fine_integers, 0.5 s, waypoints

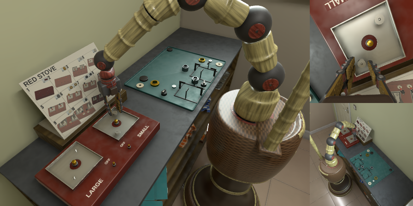R 661 131 106, 0 0 -100, 59 81 -1, 37. Base. Camera 235 768 816, 24 -70 -67, -95 -31 -2
66143,13126,10625,-9701,-29871,81,3680,0,0,0

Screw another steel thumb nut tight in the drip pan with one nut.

66140,13212,10272,-4970,-30991,55,1133,21,11,1
